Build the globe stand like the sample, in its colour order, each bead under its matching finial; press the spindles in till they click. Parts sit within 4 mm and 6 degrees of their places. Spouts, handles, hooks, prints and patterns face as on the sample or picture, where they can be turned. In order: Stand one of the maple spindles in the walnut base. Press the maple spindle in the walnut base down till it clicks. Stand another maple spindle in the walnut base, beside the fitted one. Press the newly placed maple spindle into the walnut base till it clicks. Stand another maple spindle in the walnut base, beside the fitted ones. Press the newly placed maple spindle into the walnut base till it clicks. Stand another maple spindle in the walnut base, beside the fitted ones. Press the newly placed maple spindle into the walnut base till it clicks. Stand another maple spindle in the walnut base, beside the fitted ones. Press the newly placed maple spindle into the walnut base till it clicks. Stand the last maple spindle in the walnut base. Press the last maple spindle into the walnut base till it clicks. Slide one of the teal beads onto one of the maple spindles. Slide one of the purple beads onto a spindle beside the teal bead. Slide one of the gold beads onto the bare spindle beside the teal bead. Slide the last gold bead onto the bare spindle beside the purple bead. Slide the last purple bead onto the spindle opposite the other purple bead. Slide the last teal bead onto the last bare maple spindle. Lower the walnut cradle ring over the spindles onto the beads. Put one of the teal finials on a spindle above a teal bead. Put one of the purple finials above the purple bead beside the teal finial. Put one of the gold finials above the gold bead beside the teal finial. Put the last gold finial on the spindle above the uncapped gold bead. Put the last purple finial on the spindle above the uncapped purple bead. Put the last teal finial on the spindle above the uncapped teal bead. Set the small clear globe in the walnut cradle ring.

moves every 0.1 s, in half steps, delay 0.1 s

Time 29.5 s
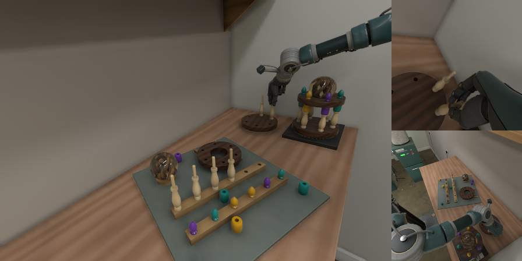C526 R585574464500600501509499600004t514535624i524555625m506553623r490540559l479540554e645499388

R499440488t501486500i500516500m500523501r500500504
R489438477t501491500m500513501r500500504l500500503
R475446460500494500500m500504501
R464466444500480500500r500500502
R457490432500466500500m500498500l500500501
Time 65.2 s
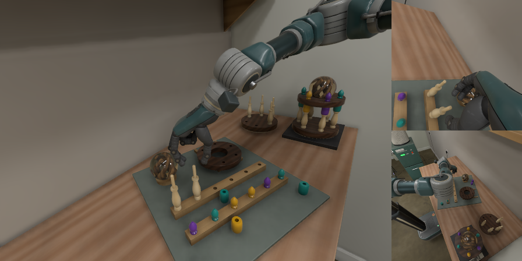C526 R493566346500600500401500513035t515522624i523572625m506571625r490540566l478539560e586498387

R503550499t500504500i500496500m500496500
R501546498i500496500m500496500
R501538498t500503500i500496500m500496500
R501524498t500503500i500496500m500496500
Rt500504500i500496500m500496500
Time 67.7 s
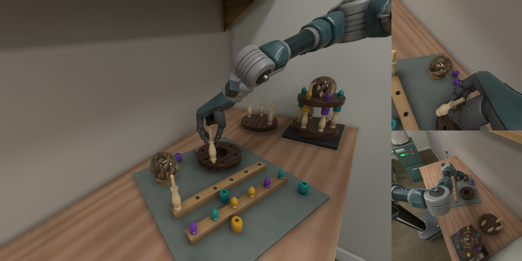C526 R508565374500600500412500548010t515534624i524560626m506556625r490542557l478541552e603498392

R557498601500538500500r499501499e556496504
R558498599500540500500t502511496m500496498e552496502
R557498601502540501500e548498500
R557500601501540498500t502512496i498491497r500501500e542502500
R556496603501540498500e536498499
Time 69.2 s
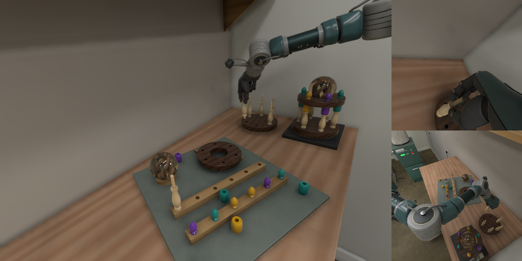C526 R550565454500600500496500600009t515534624i524560626m506555624r490543556l478542551e625498393

R526522543500522500500
R515538525
R508536510
R504520502503500499500
hold
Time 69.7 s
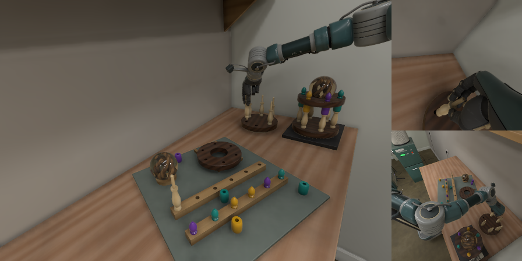C526 R555572463500600500509500600009t514534624i524560625m506556624r490543556l478542551e620501393

hold
hold
R502502496503500503500
R503504495504500506500
R505506494506500507500
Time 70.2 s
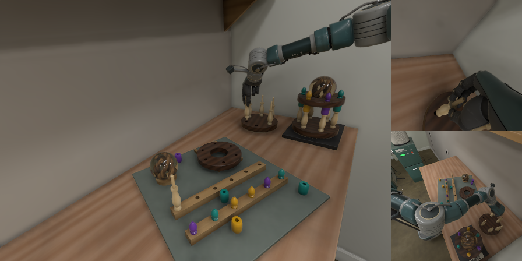C526 R554573463499600501509499600009t514534624i524560625m506556624r490543556l478542551e621501393

R503504493506500507500
R503506495505500504500
R500506496
R502508496
R502508496
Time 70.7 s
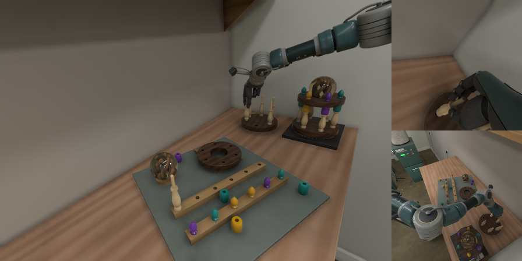C526 R555575462495600505509496600009t514534624i524560625m506556624r490543556l478542551e624502392

R502512496
R500514496e492498498
Re491500500
R499500497
hold
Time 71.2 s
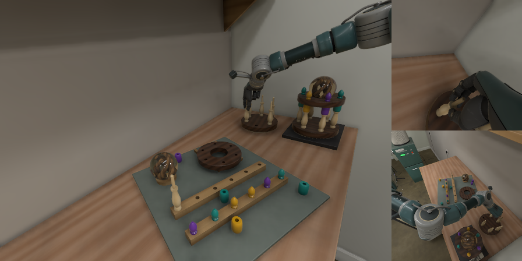C526 R555577462495600505509496600009t514534624i524560625m506556624r490543556l478542551e623502393

hold
Rt503512497i498489497m500498500
R500500496t502506499i499495499m500499500
R500502496t500500499i500500499m500500499
Rt500499500i500501500m500501500
Rt500499500i500502500m500502500
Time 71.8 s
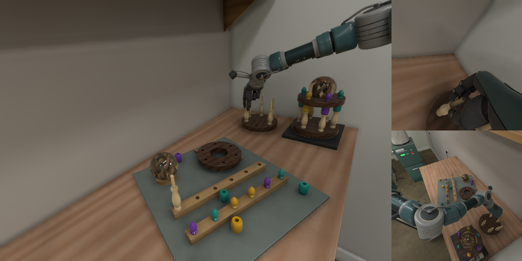C526 R555578462495600505509496600011t514533624i524561625m506556624r490543556l478542551e622503393

R499492497497500497500t500498500i500502500m500503500
R495476496493500492500
R492470494493500490500
R496480494496500494500i500501500m500504501r500500503l500500502
R500494496m500504501r500500504l501498505
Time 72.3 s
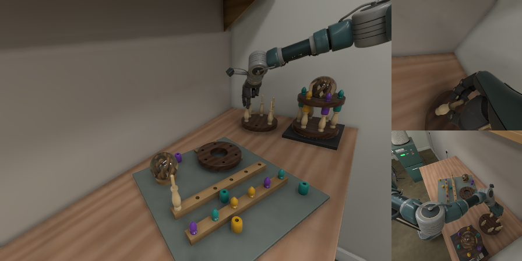C526 R554574462500600501509499600016t514530624i524563625m506559624r490543556l478542551e620502393

Rr500499504l500499503
Rt501499501m501502501r500498506l501498505
Rt501501501i500497500m501498501r500498506l501499505
R500500496t501504500i500495500m500496500l501499504
R499502497t500505500i500495500m500494500r500499502
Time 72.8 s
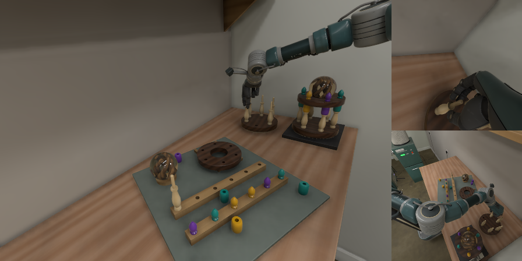C526 R554574462500600501509499600017t515531625i524562625m507562626r490541565l479539559e620501393

R501502498t500505500i500494500m500494500
R502502496t500504500i500494500m500495500
R502502496t500505500i500494500m500494500
R502504496t500505500i499494500m500495500
R502512496t500503499i499498499m500499499
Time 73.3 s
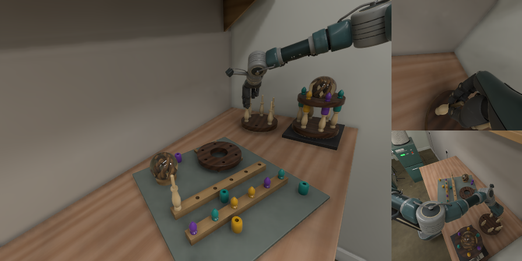C526 R554575462500600501509499600001t515537625i524553626m506553625r490540566l479539559e619502393

R502520496t500507497i499497498m500498498r500500498l500500498
R503526495t501513495i498495497m500498498r500500497
R504532495t501514495i499497497m500498499r500500497l501500497
R505534494t501515495i499494497m499495499r500500497
R505538494r500500497l501501498
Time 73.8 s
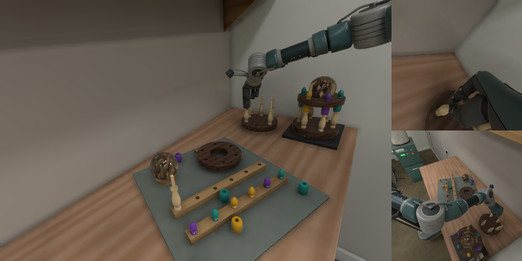C526 R554576463499600502509498600000t515538624i523552626m506551623r490540563l479539557e619503393

R505540494r500500497l501501498
hold
Rr500501497l500500498
hold
Rr500501497l500500498
R505530494t501507498i499497499m500498500r500500499l500500499
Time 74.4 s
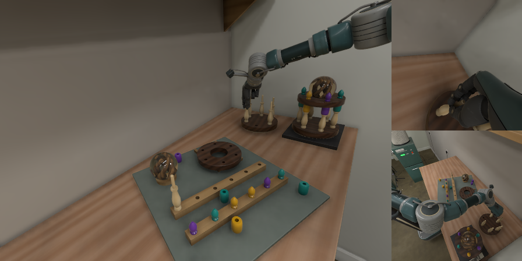C526 R554576462499600502509498600000t515539624i524551625m505550622r490541558l479540553e618503393

R503514495t499500500i499500500m500500501r500499501l500500501
R501504494t500499500i500501500m500501500
R501498494t500498500i500502500m500502500
R503486495t500497500i500503500m500503500r500500501
R503466493t500497500i500503500m500503500
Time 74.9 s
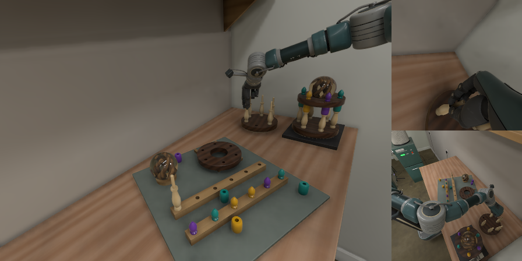C526 R554576462500600500509500600000t515537624i524552625m505551623r490540559l478540554e619503393

R501448494t500491500i501513500m500511501r500500502l501500502
R501440494t500486500i500516500m500517502l500500503
R495438487t500486500i499516500m501517502r500500502l500500503
R487436472t500492500r500500502l500500503
R473448454500490500500r500500502
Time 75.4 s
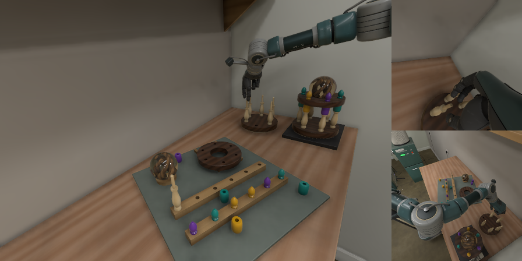C526 R554563461500600501509499600033t515522624i524571625m506570625r490540561l478540557e622498393

R465470442500476500500m500502500r500500502
R458494428500466500500r500500502l500500501
R450502413500464500500r500500502
R441504403500464500500r500500502e502496501
R441504398500464500500l501499501e495496502
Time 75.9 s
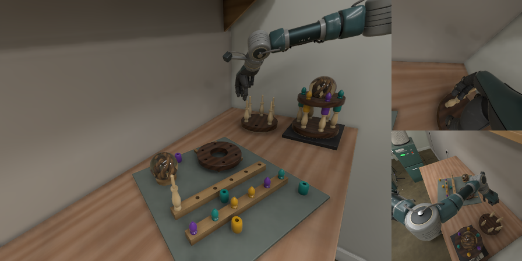C526 R543559444500600501486499599037t515521624i524573625m506573625r490540565l478540559e626496393

R441504398498464499500e490498502
R441506398498464499500e486502502
R439504399500462500500e477502503
R439504399500462500500e475502502
R441504398499464502500e471502502
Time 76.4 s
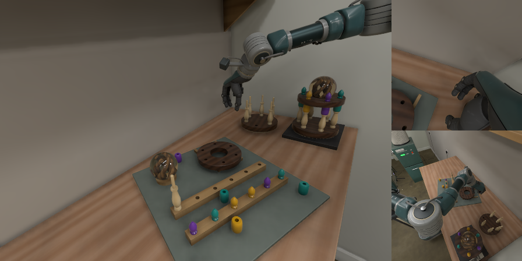C526 R529560419500600501456499590037t515521624i524573625m506573625r490540566l479539560e622495393

R441504398497464501500e466502502
R441504398498464499500e460502501
R440504400500464500500e453504498
R440504400500464500500e448504498
R440504400500464500500e447502495
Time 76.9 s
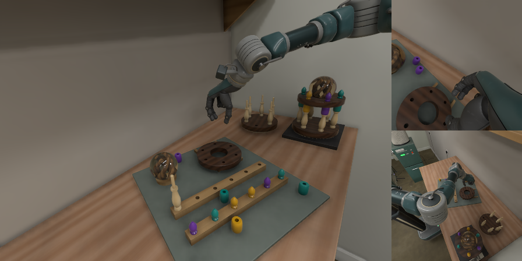C526 R514561394500600501430500572037t515521624i524573625m506573625r490540566l479539560e613496393

R441504398500464500500e442502493
R441506398499464502500e440502492
R441504398499464502500
R440504400500464500500
R440502400500464500500
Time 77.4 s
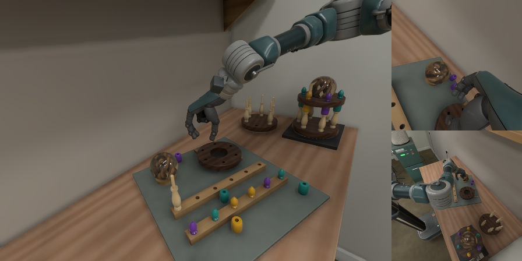C526 R499563370500600501411500546037t515521624i524573625m506573625r490540566l479539560e598496391

R441504398498464499500
R442504401499464502500
R443504403499466502500
R451504416499470502500
R461502431500476500500
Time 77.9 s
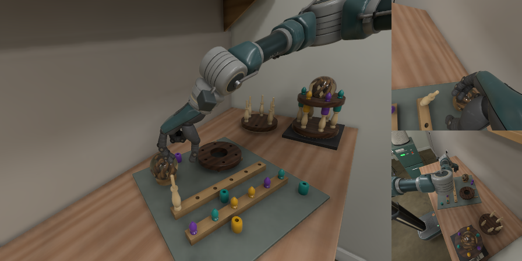C526 R484564345500600500402500517037t515521624i524573625m506573625r490540566l479539560e580498384

R476502456500484500500
R490498478
R499498493
hold
hold
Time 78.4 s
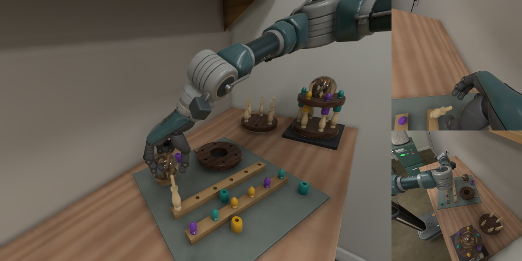C526 R480564338500600500400500508037t515521624i524573625m506573625r490540566l479539560e573498380

R500518500t500502500i500498500m500498500
R500536500502500501500t500504500i500495500m500496500
R502550501
R500550500t500503500i500495500m500496500
R502546501t500503500i500495500m500496500
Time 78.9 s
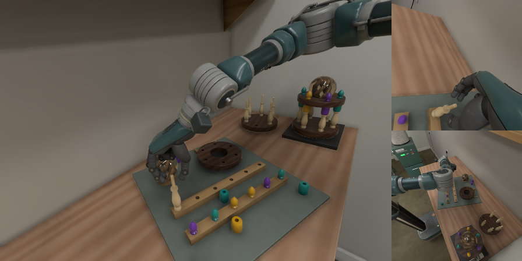C526 R480571339500600501400500508030t515524624i524568625m506569625r490540566l479539560e573501380

R501540498i500495500m500496500
R501522498t500503500i500495500m500496500
Rt500503500i500495500m500496500
R500498496t500503500i500495500m500496500
Rt500503500i500495500m500496500
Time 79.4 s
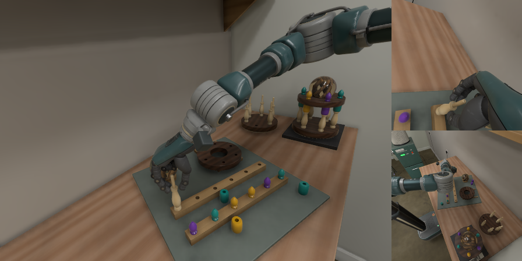C526 R480578339500600501400500508019t515528624i524561625m506563625r490540566l479539560e572506379

Rt500504500i500495500m500496500
Ri500494500m500496500
Rt500499500i500500499m500496500
Rm500496500
Rm500495500
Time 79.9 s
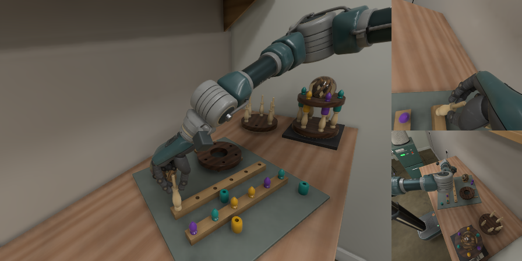C526 R480578339500600501400500508013t515529624i524557626m506557625r490540566l479539560e572506379

R501494498t501506499i499496500m500500499
R501482498t501511497i499494499m500499498r500501498l500500498
R501468498t500509498i499495499m500500499r500500497l500500497
R503458499t501508498i499495498m500498499
R509456509500502500500t501509498i499494498m500497499r500500497l501500497
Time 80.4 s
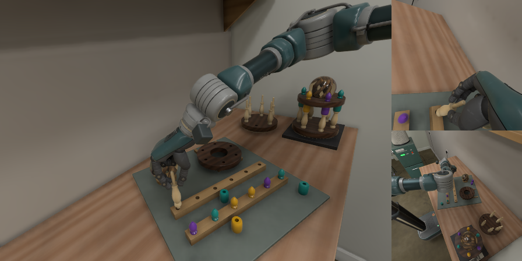C526 R480574339500600501400500508011t514531624i524557626m506557625r491540564l479539558e573504380

R520454523500506500500t502510498m500496498r500500497
R535464543500516500500l501501498
R549478560500528500500r499500497l500500498e550484525
R559492573501536498500i498493498l500500498e558492527
R565498583501538498500e566492528
